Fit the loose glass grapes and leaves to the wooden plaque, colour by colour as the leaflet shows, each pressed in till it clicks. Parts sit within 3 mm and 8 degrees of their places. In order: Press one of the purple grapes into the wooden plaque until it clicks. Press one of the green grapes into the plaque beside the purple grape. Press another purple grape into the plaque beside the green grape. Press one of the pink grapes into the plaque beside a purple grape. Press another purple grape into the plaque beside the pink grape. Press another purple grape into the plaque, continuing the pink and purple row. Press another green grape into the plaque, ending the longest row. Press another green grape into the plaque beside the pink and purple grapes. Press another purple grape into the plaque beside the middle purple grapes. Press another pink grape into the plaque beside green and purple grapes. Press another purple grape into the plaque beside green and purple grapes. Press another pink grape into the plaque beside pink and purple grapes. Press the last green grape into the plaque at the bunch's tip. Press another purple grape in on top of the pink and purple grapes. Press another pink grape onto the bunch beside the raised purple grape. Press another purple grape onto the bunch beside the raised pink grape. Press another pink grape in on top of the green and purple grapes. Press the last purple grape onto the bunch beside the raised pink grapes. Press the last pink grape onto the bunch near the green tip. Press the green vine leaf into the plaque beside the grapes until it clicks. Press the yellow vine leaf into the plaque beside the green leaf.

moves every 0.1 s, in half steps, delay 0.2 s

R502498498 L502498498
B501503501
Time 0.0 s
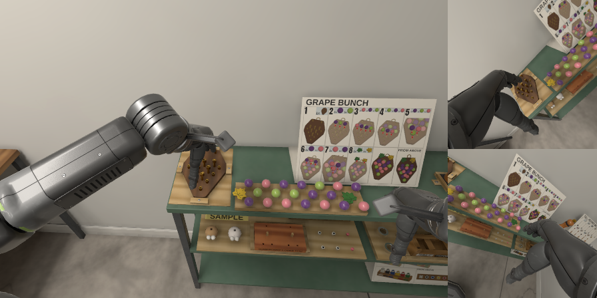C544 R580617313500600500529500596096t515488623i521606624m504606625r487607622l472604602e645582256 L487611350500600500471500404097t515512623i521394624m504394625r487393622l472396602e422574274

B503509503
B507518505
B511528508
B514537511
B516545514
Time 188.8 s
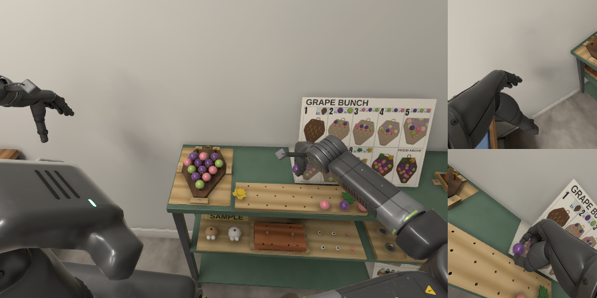C544 R555653385501600509505491599014t516527624i516568626m506544566r490542559l478541553e588603285 L383610389500600500489500401097t515512623i521394624m504394625r487393622l472396602e332574303

R380488514e457456579
R382488520
R385490529
R387492537500502500500
R389494549e418470595
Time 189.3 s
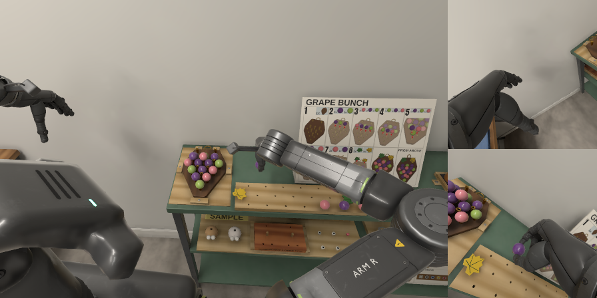C544 R525651388501600509505491599014t516527624i516568626m506544566r490542559l478541553e579594303 L383610389500600500489500401097t515512623i521394624m504394625r487393622l472396602e332574303

R397494558
R403496565
R412500566
R437508552501500502500
R461514534t499506499e454506535
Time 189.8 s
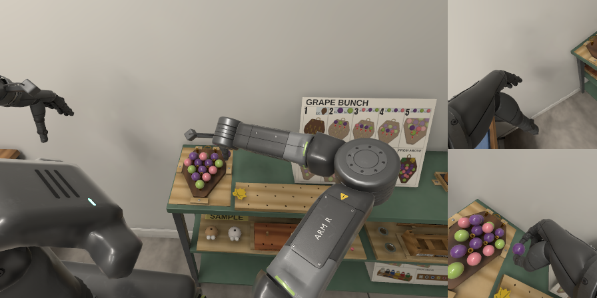C544 R499650401501600508506492599014t516527624i516568626m506544566r490542559l478541553e560588325 L382610389500600500489500401097t515512623i521394624m504394625r487393622l472396602e332574303

R485510516
R495502504
hold
hold
hold
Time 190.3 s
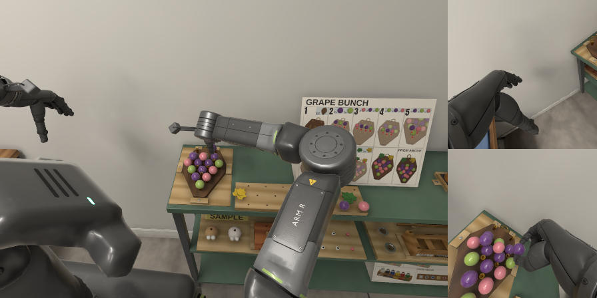C544 R489652409501600508506492599014t515527624i516568626m506544566r490542559l478541553e550589333 L382610389500600500489500401097t515512623i521394624m504394625r487393622l472396602e332574303

hold
R503496497
R506496498
hold
hold
hold
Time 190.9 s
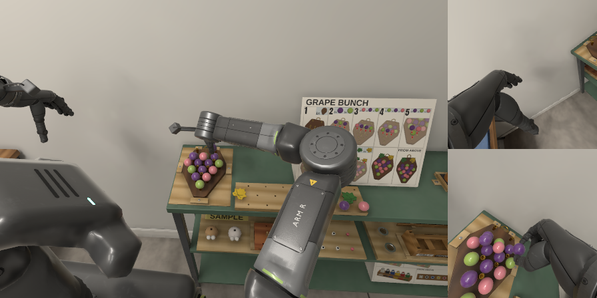C544 R489652409501600509506491599014t515527624i516568626m506544566r490542559l478541553e550589333 L382611389500600500489500401097t515512623i521394624m504394625r487393622l472396602e332574303

R503518497
R505538496t501506499
R505546496
R503534497
R502524499
R500520497
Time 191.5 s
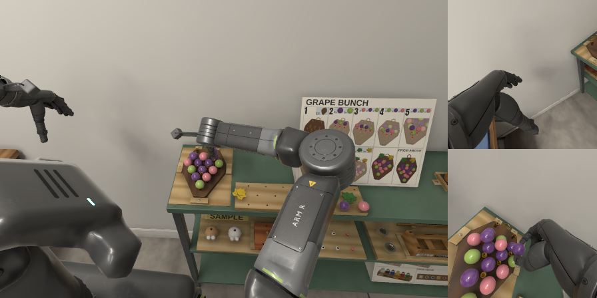C544 R489658409501600509506491599014t515527625i516568626m506544566r490542559l478541553e550593334 L382611389500600500489500401097t515512623i521394624m504394625r487393622l472396602e332574303

hold
hold
hold
R502506499t502510497i501490497
R502516499t503522493i503478493r500500501l501499501
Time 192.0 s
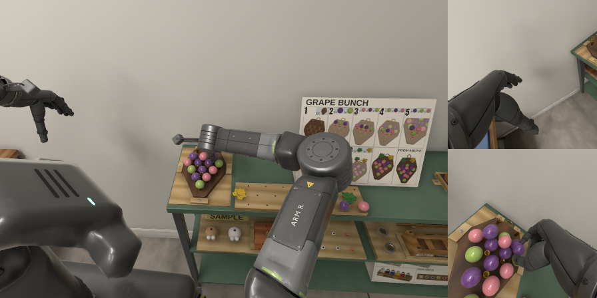C544 R489662409501600509506491599014t515527625i516568626m506544566r490542559l478541553e550595335 L382611389500600500489500401097t515512623i521394624m504394625r487393622l472396602e332574303

R502524496t504535485i505465484r500500499l501500500e494504505
R502526496t505540481i507461480m500500498r500501498l500500499e494506505
R502526496t505539482l500501498
R503526497m500500497r500501498l500501498
Rt505538482
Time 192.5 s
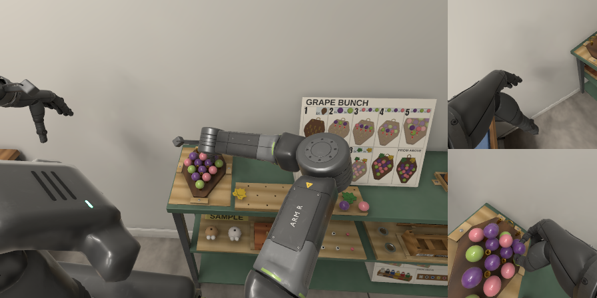C544 R489664409500599510506490599011t515529624i516567625m506544565r490542558l478541553e550595335 L382610389501600500489500401097t515512623i521394624m504394625r487393622l472396602e332574303

hold
hold
R504510499t502520493i503478493
R503500500t500499500i500499500
R503496500i500501500
R504492499t500499500i500502500
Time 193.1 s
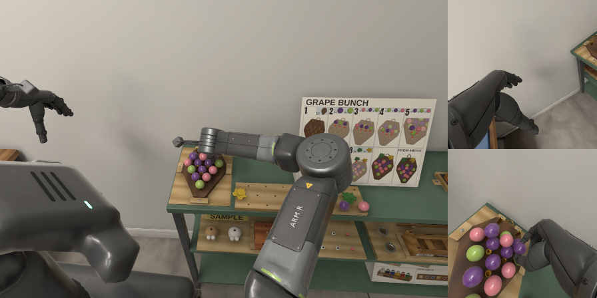C544 R489664409500600510506490599012t514529624i515568625m506544563r490543557l478542551e550595335 L382610389500600500489500401097t515512623i521394624m504394625r487393622l472396602e332574303

R505472496t501500500i500502500
R511452491t500499500i500502500
R530444471t500494500i500504500m500499504r500499502l501498502
R559454449t500494500i500502500m500500506r500497504l500499503e558472447
R580472433m500500507r500498506l501498506
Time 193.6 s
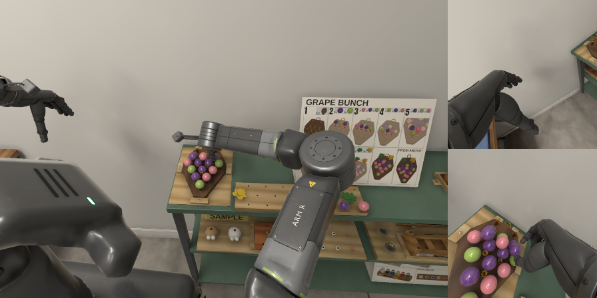C544 R490658408501600509506491599017t515526624i515571625m506544563r490543557l478542551e551593334 L382610389500600500489500401097t515512623i521394624m504394625r487393622l472396602e332574303

R590488427m500500506r500500504l500499504
R594500429m500500502r500500503l500500503
R597504435m500500502r500500502l500500502e577514412
R598504439m500500502r500500502
R599504443r500500502
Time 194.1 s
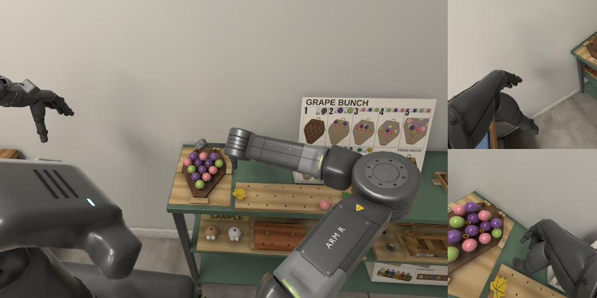C544 R510654392500600509506491599023t515521624i515573625m506544571r490540563l478540557e569591318 L382610389500600500489500401097t515512623i521394624m504394625r487393622l472396602e332574303

R603504448m500500502r500500502l500500501
R607508452
R608508457
R607508458499498498500l501499500
R607508458
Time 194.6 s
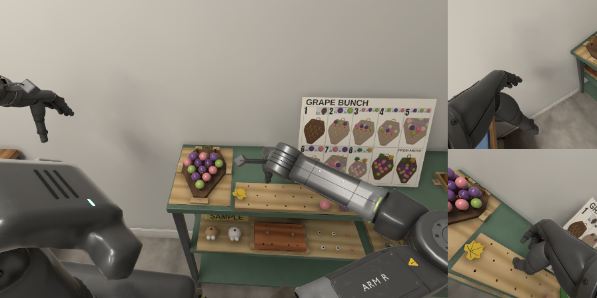C544 R535655380500600509506491599022t515520624i515573625m507543574r490540566l478540559e585599294 L382610389500600500489500401097t515512623i521394624m504394625r487393622l472396602e332574303

R608508460
R608508460500500500500
R608510460
R603518461
R593524464
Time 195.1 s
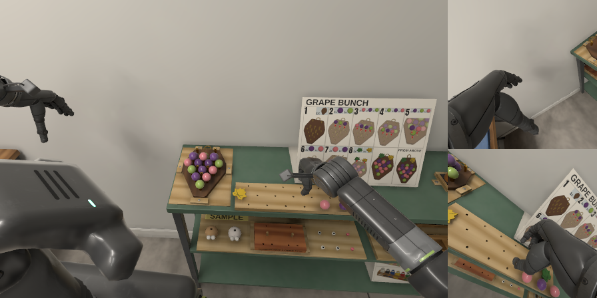C544 R561658370500600509505491599022t515520624i515573625m507543574r490540566l479539559e591612270 L383610389500600500489500401097t515512623i521394624m504394625r487393622l472396602e332574303

R566528475
R538530486e496518477
R515520495e496514493
R504508499
hold
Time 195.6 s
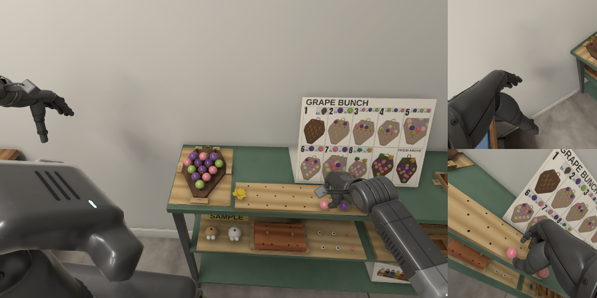C544 R579664363500600509505491599022t515520624i515573625m507543574r490540566l479539559e590620258 L383610389500600500489500401097t515512623i521394624m504394625r487393622l472396602e332574303

hold
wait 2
R497498503
R495498504
hold
hold
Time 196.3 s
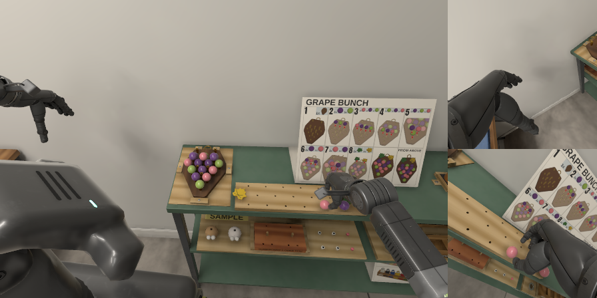C544 R579665363500600509505491599022t515520624i515573625m507543574r490540566l479539559e590621257 L383610389500600500489500401097t515512623i521394624m504394625r487393622l472396602e332574303

hold
R497516500
R497532500
R497540500
R498534501t500502500i500497500
R500520500t500507500i500492500
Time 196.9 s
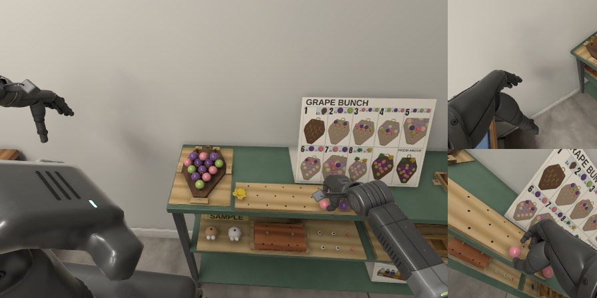C544 R578669363500600509505491600022t515520624i515573625m507543574r490540566l479539559e590621258 L383610389500600500489500401097t515512623i521394624m504394625r487393622l472396602e332574303

R500510500t501511500i501489500
Ri500495500
Rt500499500
Rt500502499i501493498m500500498r500500498l500501499
Rm500500497r500500497l500500497
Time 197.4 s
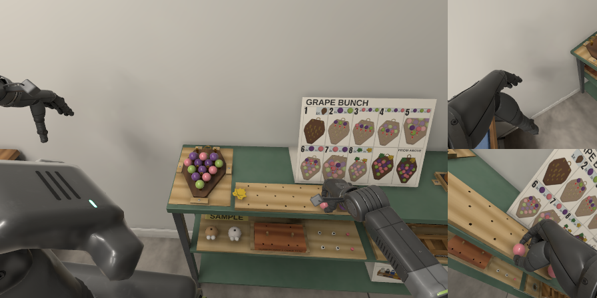C544 R578672363500600509505491599014t515526625i515568626m507543574r490540566l479539559e590621258 L383610389500600500489500401097t515512623i521394624m504394625r487393622l472396602e332574303

Rt500506499i501492498m500500497
R499494498t501507499m500500497r500500497l500500497
R499484498m500500497r500500497
R498472501m500500497l500501498
R495464504
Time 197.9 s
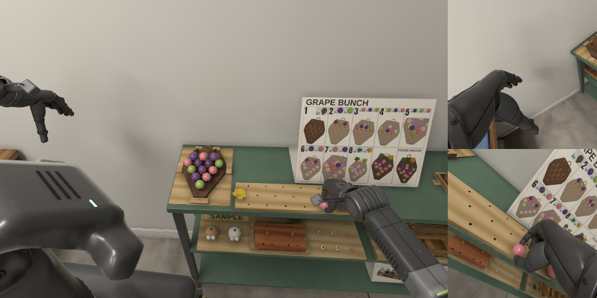C544 R578672363500600509505491599014t515525624i515566625m507544570r490540562l479539556e590621258 L383610389500600500489500401097t515512623i521394624m504394625r487393622l472396602e332574303

R485456510t500506499m500500498r500501498l500501499
R472450519
R450448530
R425450539
R406460541
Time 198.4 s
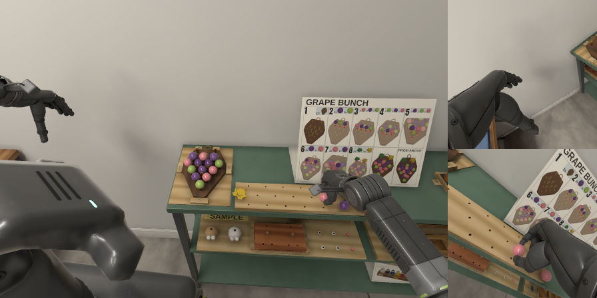C544 R575663366500600509505491599014t515525624i515565625m507544567r490541559l478540554e590619260 L383610389500600500489500401097t515512623i521394624m504394625r487393622l472396602e332574303

R393470542
R388478539e490450583
R387482537e482446589
R388482536e477444589
R387484537
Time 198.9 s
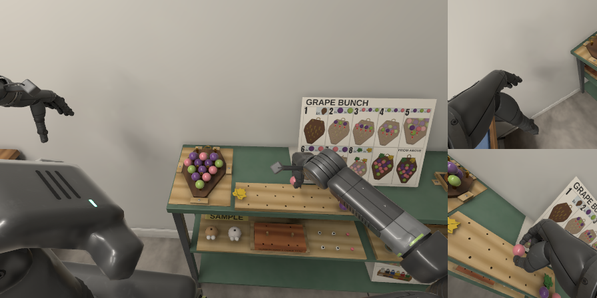C544 R551655376501600508505491600014t515525624i515565625m507544567r490541559l478540554e590609277 L383610389500600500489500401097t515512623i521394624m504394625r487393622l472396602e332574303

R387484537
R390486537
R391486536e444456594
R388486536
R388486536
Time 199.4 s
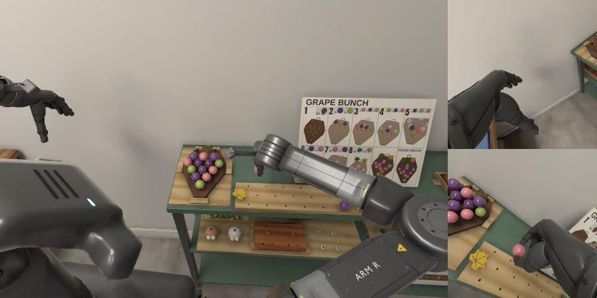C544 R524652385501600508505492600014t515525624i515565625m507544567r490541559l478540554e582597300 L382610389500600500489500401097t515512623i521394624m504394625r487393622l472396602e332573303

R390490535501502502500
R391492536e418478582
R388494536e409480579
R391496536e406484571
R394500534e409494563
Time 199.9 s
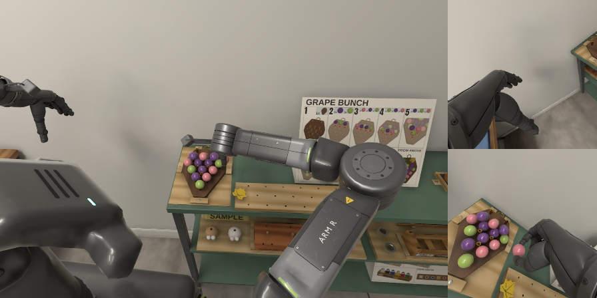C544 R497650394500600509506491599014t515525624i515565625m507544567r490541559l478540554e564590322 L382610389500600500489500401097t515512623i521394624m504394625r487393622l472396602e332574303

R409504529e420500551
R436510518
R465514509
hold
hold
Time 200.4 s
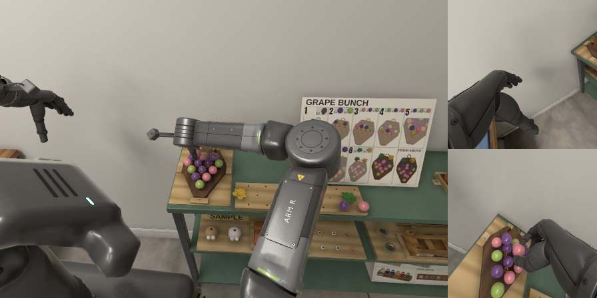C544 R475651402501600508506492599014t515525624i515565625m507544567r490541559l478540554e544588336 L382611389501600500489500401097t515512623i521394624m504394625r487393622l472396602e332574303

hold
hold
hold
hold
R503498497
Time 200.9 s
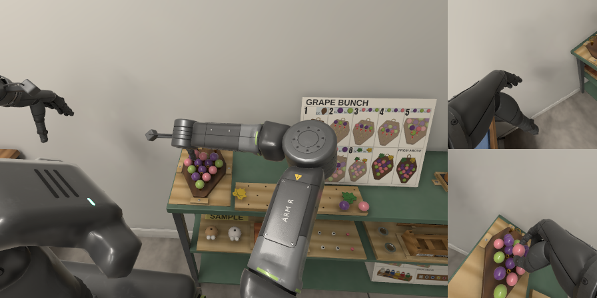C544 R474652402500600509506491599014t515525624i515565625m507544567r490541559l478540554e542589337 L382610389500600500489500401097t515512623i521394624m504394625r487393622l472396602e332574303

R505498496
hold
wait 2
R502516499
R502532499t501507498i501495499r499501500
R500540497
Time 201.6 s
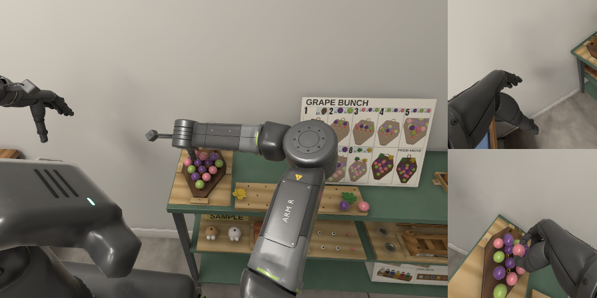C544 R474652402500600509506491599014t515525624i515565625m507544567r490541559l478540554e542589337 L382611389500600500489500401097t515512623i521394624m504394625r487393622l472396602e332574303

R500532497500500500500
R502526496
R503518497e495506504
R502510499
hold
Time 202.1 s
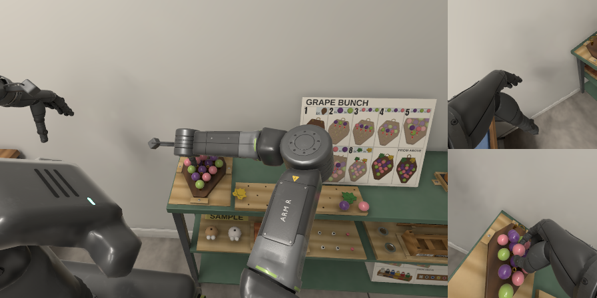C544 R474660402501600509506491599014t515526624i515566626m507544567r490542559l478540554e542593339 L382611389500600500489500401097t515512623i521394624m504394625r487393622l472396602e332574303

hold
hold
Rt500505499i500495499
Rt500502500i500498500
Rt500499500i500501500
Rt500499500i500501500
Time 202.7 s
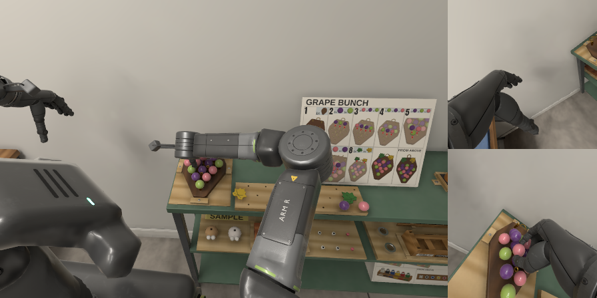C544 R474662402500600509506491599014t515526624i515566626m507544567r490542559l478540554e542594339 L382611389500600500489500401097t515512623i521394624m504394625r487393622l472396602e332574303

Rt500498500i500502500
Rt500497500i500503500
Rt500498500i500504500m500500502r500500502l500500502
Rm500499504r500498503
Rm499500506r500498504
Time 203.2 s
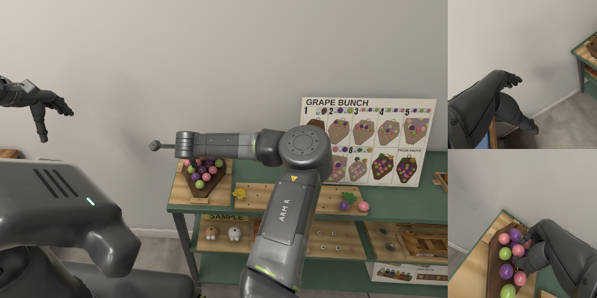C544 R474662402500600509506491599018t515523624i515569626m507544567r490542559l478540554e542594339 L382611389500600500489500401097t515512623i521394624m504394625r487393622l472396602e332574303

Rr500499504l500500502
R502496496m500500502r500500502
R502492496m500500502r500500502
R505486496r500500502l501500501
R504480499493500501500
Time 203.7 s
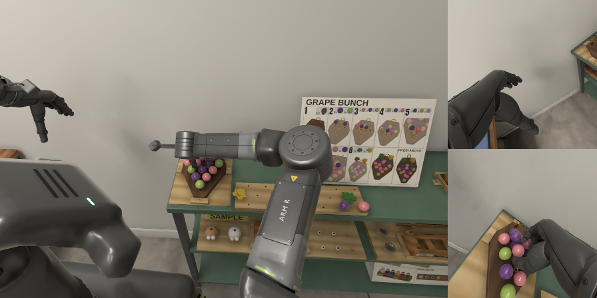C544 R474662402500600509506491599020t515522624i515572626m506543573r490540564l478540557e542594339 L382611389500600500489500401097t515512623i521394624m504394625r487393622l472396602e332574303

R504478502487500501500t500502500i500495499l501499502
R501482504482500500500t500507501i500490500
R501492504480500501500t500511501i500487500
R501498504480500501500t500511500i500495500
R504500505483500502500t500505500i501495500
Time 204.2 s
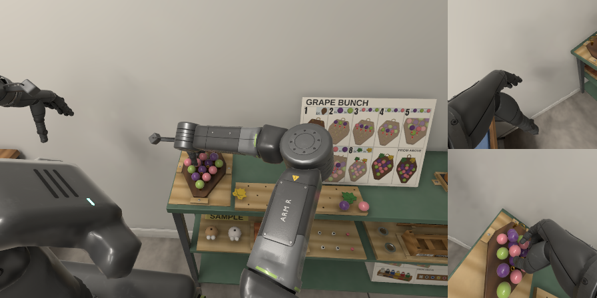C544 R475658402500600501506499600016t515524624i515568625m506543574r490540566l479540559e541592339 L382610389500600500489500401097t515512623i521394624m504394625r487393622l472396602e332574303

R501500502490500501500t501502499i501495499
R502504499t501508497i502488497m500500498r500500498l500500499
R500508497t500502500i500499500m500501500r501500500l500499500e496498501
R502512499i499503501m500500501
R502522496i499506501m500500501r500500501l500500501
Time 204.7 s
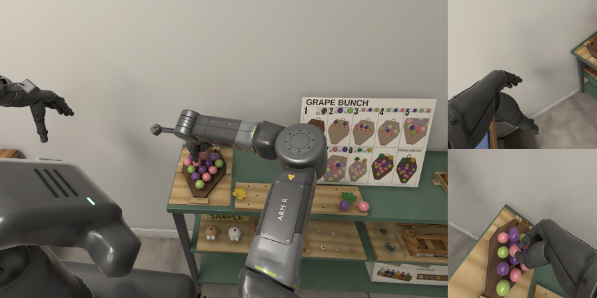C544 R475658403500599490506510599000t515535624i517555625m506543574r490540566l479539559e540593340 L382611389500600500489500401097t515512623i521394624m504394625r487393622l472396602e332574303

R503528497t500498501i499504501
R505528496i499504501
R506526498497500500500t500498501
hold
Rt501497501i500501500
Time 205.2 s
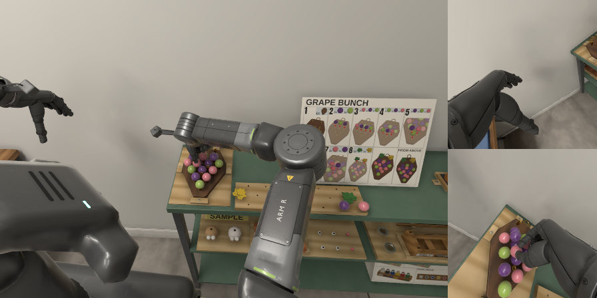C544 R474660403499600491506509599000t514537624i516559626m506544574r490540566l478539560e539594340 L382610389501600500489500401097t515512623i521394624m504394625r487393622l472396602e332573303

hold
R506514498t501492501i499505500
R506496498t501491501i499505500
R509478498t501488501i499507500
R515458495t501486500i500511499
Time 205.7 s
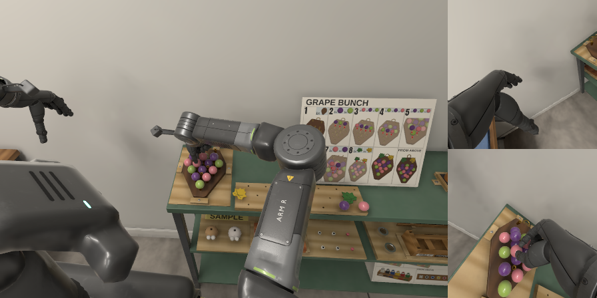C544 R474660402499599489506511599003t515535624i515562626m506544574r490540566l478539560e539594340 L382610389500600500489500401097t515512623i521394624m504394625r487393622l472396602e332573303

R538458483503500500500t500491499e534476476
R573474471t499496500i500506500e564482461
R602488465503500500500t499500500e585492448
R615496461503500500500
R612498461504500499500i500499500
